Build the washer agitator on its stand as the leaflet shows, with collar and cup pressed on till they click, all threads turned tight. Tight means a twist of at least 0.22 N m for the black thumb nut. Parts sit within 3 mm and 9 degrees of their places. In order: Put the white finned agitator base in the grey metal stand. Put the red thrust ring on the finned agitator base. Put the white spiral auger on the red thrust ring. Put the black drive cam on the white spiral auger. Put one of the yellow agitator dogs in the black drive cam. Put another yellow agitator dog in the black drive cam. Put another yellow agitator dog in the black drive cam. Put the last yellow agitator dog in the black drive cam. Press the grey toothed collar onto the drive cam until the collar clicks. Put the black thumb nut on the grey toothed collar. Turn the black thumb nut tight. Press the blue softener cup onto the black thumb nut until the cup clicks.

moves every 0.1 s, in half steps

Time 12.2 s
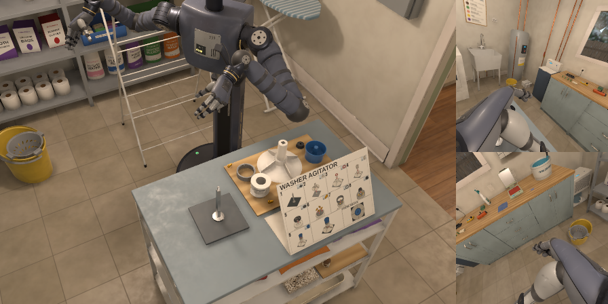C547 R343759647515557419407536508096t515488623i521606624m504606625r487607622l472604602e390783730 L479747534424564489493510599096t515512623i523394624m506394625r490460570l479462563e573774560

L506500499502498500500r500500496l500499496
L523506491509494502500
L545510481515488505500
L570518472524482508500
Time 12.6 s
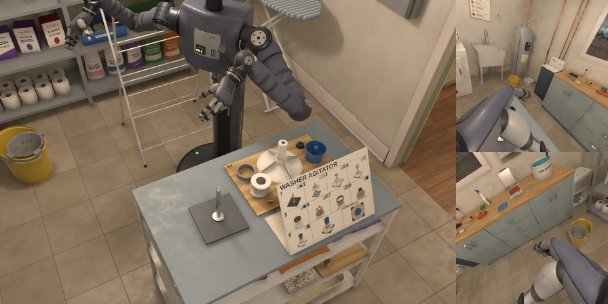C547 R343760648515557419407536508096t515488623i521606624m504606625r487607622l472604602e390783730 L482748533423563489490506599096t515512623i523394624m506394625r490460567l478461560e577775562

L591522466532478508500
L604526459538474509500
L610526456541470510500
L610526456541470510500
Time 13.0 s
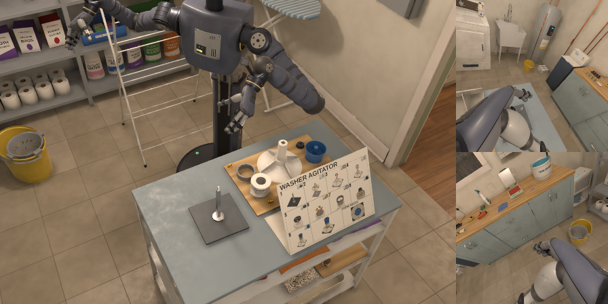C547 R343759648515557419407536508096t515488623i521606624m504606625r487607622l472604602e390783730 L502752525421561490473480594096t515512623i523394624m506394625r490460566l478461559e591774572

L610526456539470511500
L611528456539470511500
L611528456541470510500
L611528456541470510500
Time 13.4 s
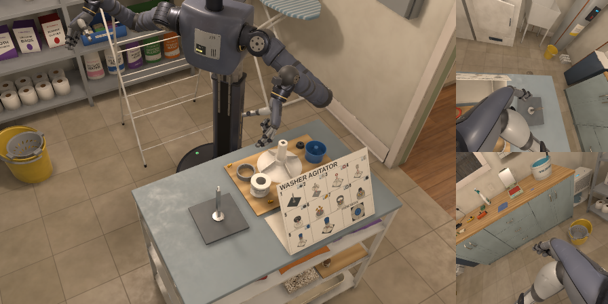C547 R343759648515557419407536508096t515488623i521606624m504606625r487607622l472604602e390783730 L526758515418557490457451576096t515512623i523394624m506394625r490460566l478461559e599773580

L608526456538470509500
L597524463536474507500e520468508
L580520470530478506500e525460511
L557514479521484504500
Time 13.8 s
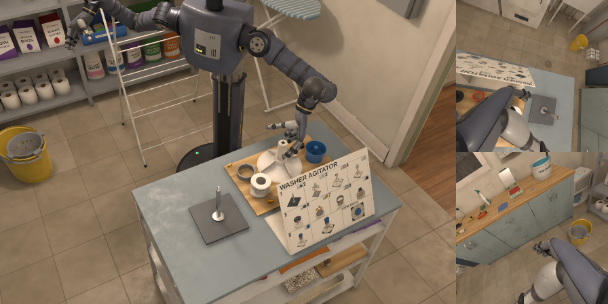C547 R343759647515557419407536508096t515488623i521606624m504606625r487607622l472604602e390783730 L548763506416554489449429549096t515512623i523394624m506394625r490460566l478461559e603767583

L534508487513490502500
L515502493
hold
hold
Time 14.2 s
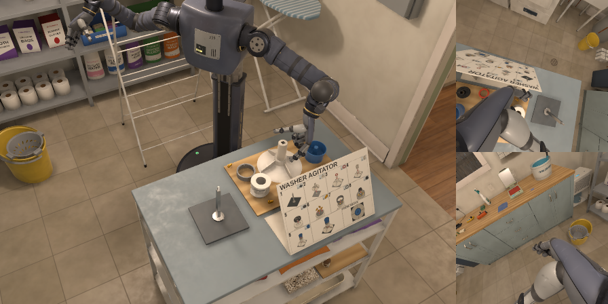C547 R343759647515557419407536508096t515488623i521606624m504606625r487607622l472604602e390783730 L555765503416553488447425539096t515512623i523394624m506394625r490460566l478461559e604765583

hold
R511504482498494500500 L503512514494502499500t500495501i500509501m500506500
R524512458496488503500 L510528531487506498500t500488501i500515501m500512500
R538518433495480505500 L516546550483512495500t500488501i501514500m500512500
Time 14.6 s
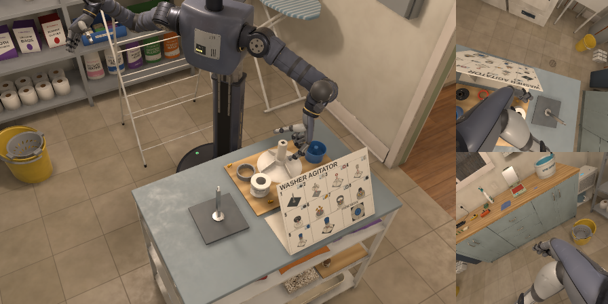C547 R344760645517556419407536505096t515488623i521606624m504606625r487607622l472604602e389783729 L555767505416553487447427543095t515509624i523400625m506397625r490460566l478461559e604771586

R550522413493472505500 L523556565476516492500t500487500i501511500m500512500
R559526399491468504500 L528566578470518492500t500488500i500505500m500512500
R565530393489466504500 L531574586468520492500t500494500i500506500m500511500
R569530395489466506500 L532576589467520490500t500495500i500505500m500505500
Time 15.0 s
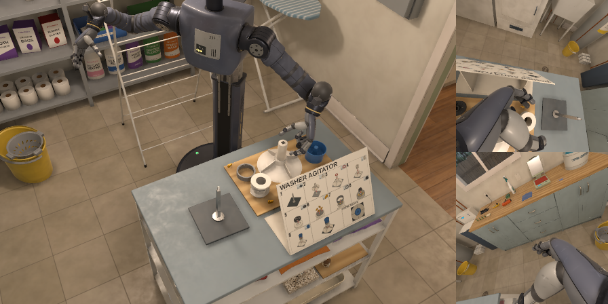C547 R358766622535552422407532480096t515488623i521606624m504606625r487607622l472604602e385783726 L562781522417555486451442565062t515492624i524415625m506415625r490460566l478461559e599795605

R573530396489464506500 L530576588467520490500t500496500i500502500
R576532397489464506500e456468474 L530576588467520490500t501482499i499508500m500507499r500499498l501500498
R578532401487464507500 L529576586468520492500t500497500i500502500m500502500r500500499l501500500
R581530406489464506500 L529572584470520492500t500502500i500499500m501500500
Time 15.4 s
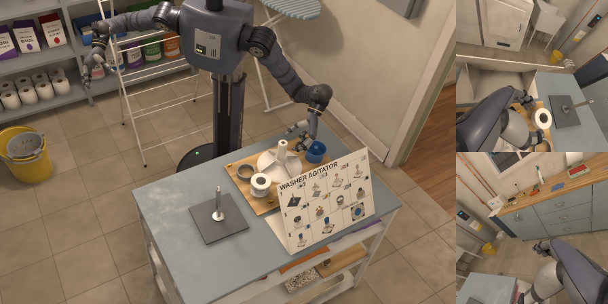C547 R375773600552548430415524453096t515488623i521606624m504606625r487607622l472604602e376777720 L569798541419557484458463583045t516481624i523422625m506421625r490460565l479461558e585811633

R579528415489466506500 L528570580470520492500i500497500r500500501
R564522434491474506500e445420458 L523556563476516492500l500500501
R548516454495482503500e455420466 L517540544483510495500m500499500
R538514466496486501500e469446465 L513530534487508496500
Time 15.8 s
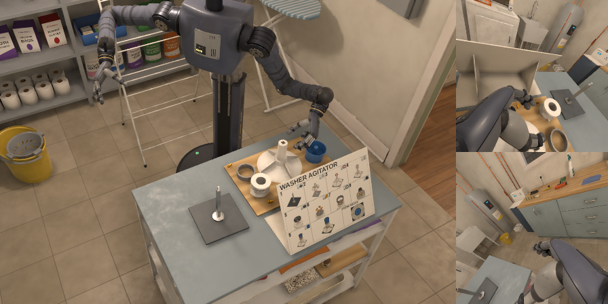C547 R390778586564547439426518435096t515488623i521606624m504606625r487607622l472604602e364761710 L574810555420558482466482592054t515488624i523419625m507418625r490460566l479461560e573814650

R533512469495488503500e483496467 L511528533489508496500
R531512469495488503500e497546462 L511528533489508496500
R549516458495480503500e507592442 L507536535485510497500
R578526440493470505500 L497550537483512497500
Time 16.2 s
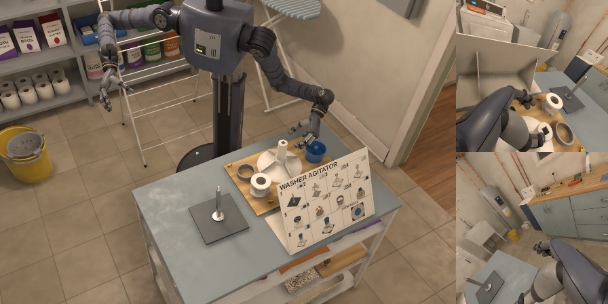C547 R398781579570546446434514427096t515488623i521606624m504606625r487607622l472604602e363769701 L576817563421558482472492596055t515488624i523419625m507418625r490460566l479461560e567815657

R600530427489464506500 L487550527485510497500
R608532426489462506500 L479536508490506500500
R605530434489464506500 L481518498
R597526444489468506500 L489506498
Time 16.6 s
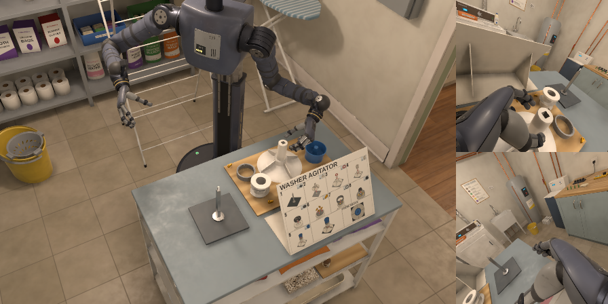C547 R421787564581546463456505410096t515488623i521606624m504606625r487607622l472604602e368789677 L572825566420557481477500597055t515488624i523419625m507418625r490460566l479461560e559816660

R577522458493476505500
R551516471495484505500 L500500500
R527510484496490503500
hold
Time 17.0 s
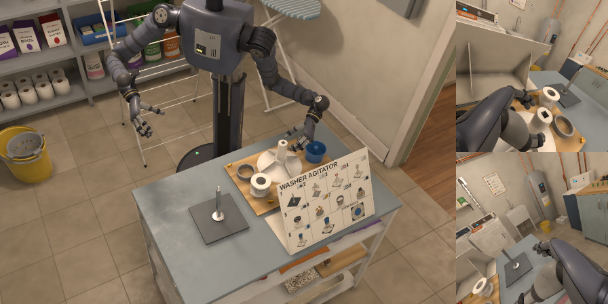C547 R434791557584547473470500405096t515488623i521606624m504606625r487607622l472604602e373794665 L572825565420557481477500597055t515488624i523419625m507418625r490460566l479461560e559816660

R500500500
hold
hold
L491508496500500498500
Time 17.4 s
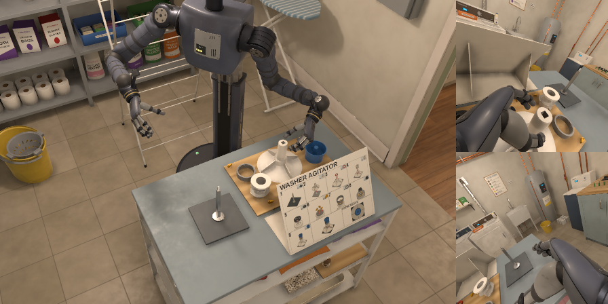C547 R434791557584547473470500405096t515488623i521606624m504606625r487607622l472604602e373794665 L572825566420557481477500597055t515488624i523419625m507418625r490460566l479461560e559816659

L480514492t500496500i500504500m500504500
L476516491t500495500i500505500m500505500e491500506
L476516492t500495500i500505500m500505500e501492516
L483512497t500496500i500505500m500505500e503494514
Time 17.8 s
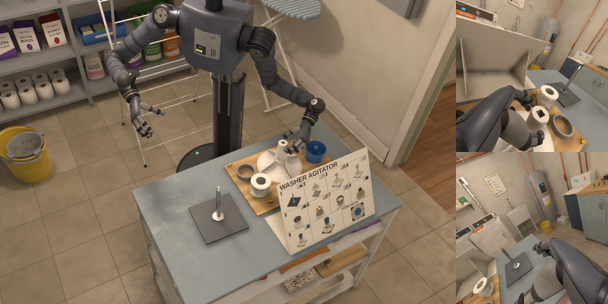C547 R434791557584547473470500405096t515488623i521606624m504606625r487607622l472604602e373794665 L567828564421558481477500597046t515484624i523423625m507423625r490460566l479461560e557816661

L492508500t500496500i500505500m500505500e499498504
Lt500496500i500505500m500505500
L498500498t500496500i500505500m500505500
Lt499496500i500499500m500499500
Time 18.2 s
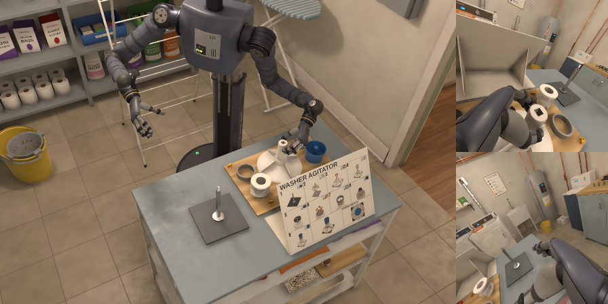C547 R434791557584547473470500405096t515488623i521606624m504606625r487607622l472604602e373794665 L566829563421558481477500597037t515480624i523428626m507428625r490460566l479461560e557816662

Lt500495499i500503499m500502499
Lt501483496i499508498m499508497r500500498l500500498
Lt503473492i499515497m499514496r500500497
L500496500t503470490i498516496m499515495l501500497
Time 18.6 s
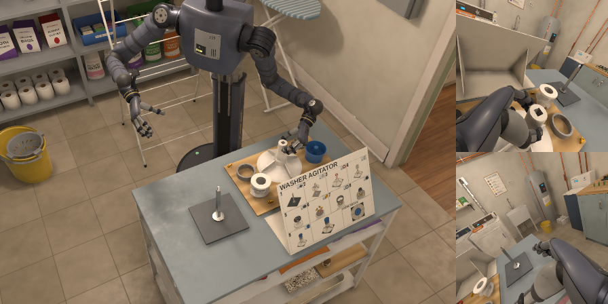C547 R434791557584547473470500405096t515488623i521606624m504606625r487607622l472604602e373794665 L566829564421558481477500597034t515478624i524429625m506429625r490460565l479461558e557816662

L500478498t503470490i498516496m500515495r500500497
L497454496i498516496m500515495r500500497l501500498
L495422497498502500500l500500498
L495396495r500500497l500500498
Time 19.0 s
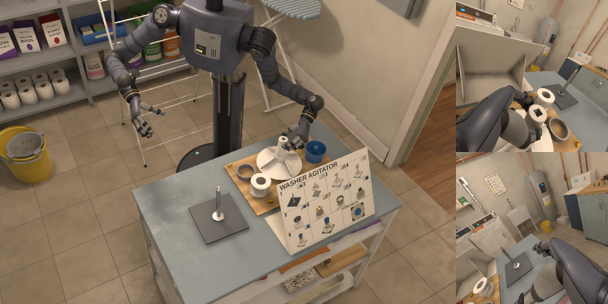C547 R434791557584547473470500405096t515488623i521606624m504606625r487607622l472604602e373794665 L566820563421558481477500597033t514477624i523429625m506429625r491460561l479460556e560815662

L490380490
L482378481t505470490r500500497l500500498e562492463
L469386465e566494440
L453398446r499499498l500499498
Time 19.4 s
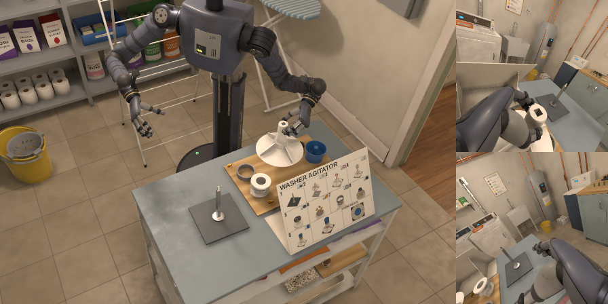C547 R434791557584547473470500405096t515488623i521606624m504606625r487607622l472604602e373794665 L563798560421558481477500597033t515477624i523429625m506429625r491460559l479460554e574813654

L439422427500502500500
L428444414
L423458409r500499499l500499499
L421464408498500502500e523488381
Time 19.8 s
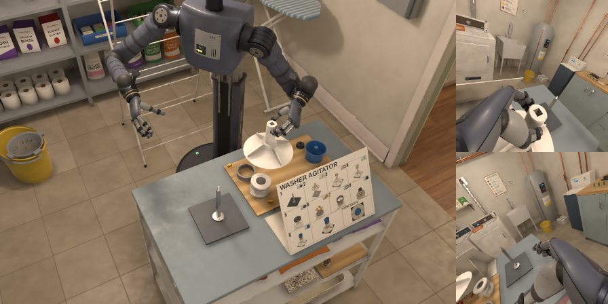C547 R434791557584547473470500405096t515488623i521606624m504606625r487607622l472604602e373794665 L546782541421558483479500598033t515477624i523429625m506429625r490459557l479459552e586810631

L419466408e514482377
L417466408500500500500r500498499e509472378
L415466411500502500500e501466380
L414464413e489464382
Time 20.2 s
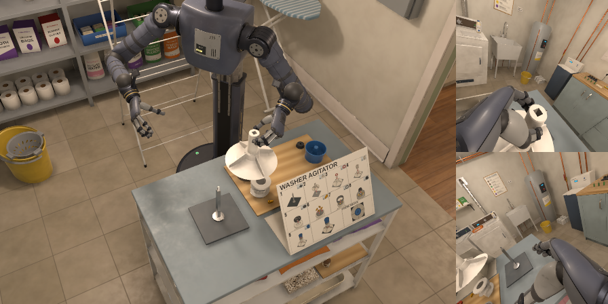C547 R434791557584547473470500405096t515488623i521606624m504606625r487607622l472604602e373794665 L528775521420558484481500598033t515477624i523429625m506429625r490457556l478459551e588804604

L412464415e475462385
L410462416498500500500e457462388
L408462418e441466396
L411470422
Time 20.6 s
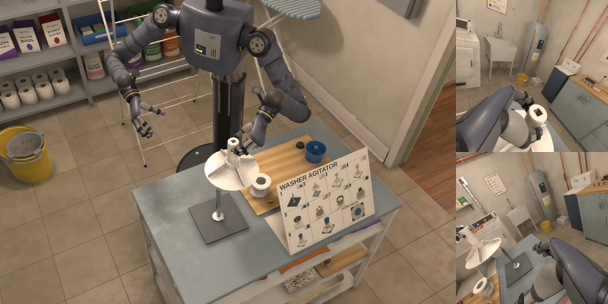C547 R434791557584547473470500405096t515488623i521606624m504606625r487607622l472604602e373794665 L509767503420558485481500598033t515477624i523429625m506429625r490457556l478459551e580796580

L431506440500502500500
L453542460
L476552482
L493540495
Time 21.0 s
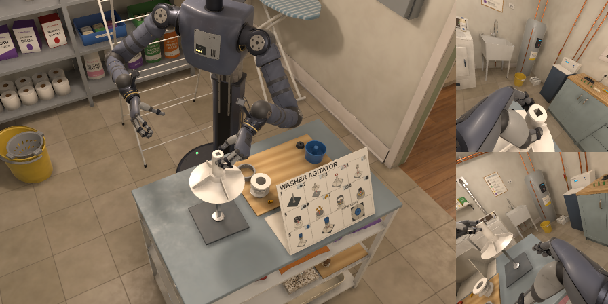C547 R434791557584547473470500405096t515488623i521606624m504606625r487607622l472604602e373794665 L498772494420559486482499598033t515477624i523429625m506429625r490457556l478459551e571797574

L500520500
hold
hold
L498498502
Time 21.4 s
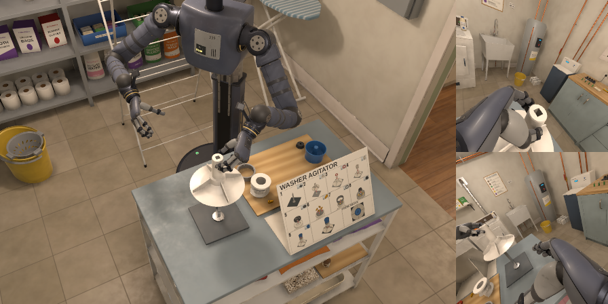C547 R434791557584547473470500405096t515488623i521606624m504606625r487607622l472604602e373794665 L498776493420559486482500598033t515477624i523429625m506429625r490457556l478459551e571798576

hold
hold
L501496504
hold
